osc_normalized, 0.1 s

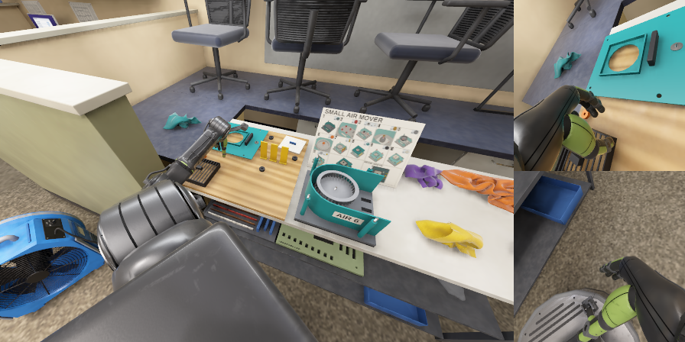R 140 -259 501, 16 70 -69, 55 -65 -53, 96, tips 15 -12 123, 21 106 124, 4 106 125, -13 107 122, -28 104 102. L 361 674 872, -4 1 -100, -31 -95 0, 44, tips 15 -17 125, 24 -76 126, 6 -76 125, -10 -40 66, -21 -39 59. Base. Head 50 47. Camera 70 63 1424, 44 53 -73, 77 -64 0

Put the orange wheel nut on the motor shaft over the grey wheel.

[0.000, 0.000, 0.000, 0.000, 0.000, 0.000, -1.00, 0.000, 0.000, 0.000, 0.000, 0.000, 0.000, 0.000, 0.000, 0.000, 0.000, 0.000, 0.000, 0.000, 0.000, 0.000, -0.051, 0.106, -0.014, -0.004, -0.010, 0.107, 0.08, 0.000, 0.000, 0.000, 0.000, 0.000, 0.000, 0.000, 0.000, 0.000, 0.000, 0.000, 0.000, 0.000, 0.000, 0.000, 0.000, 0.000, 0.000, 0.000, 0.000]
